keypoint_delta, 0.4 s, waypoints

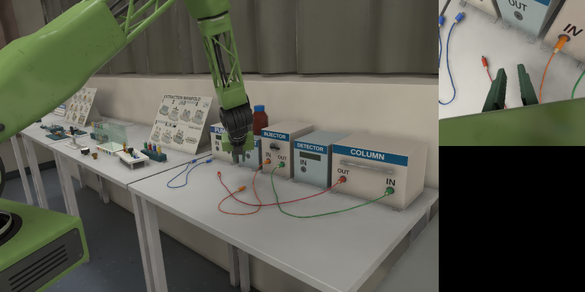R 43 412 1181, 3 82 57, 100 0 -5, 23. Base. Camera 489, -2 28 96, 100 8 0

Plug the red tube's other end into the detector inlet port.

R461524506475501489474500506 B500500500
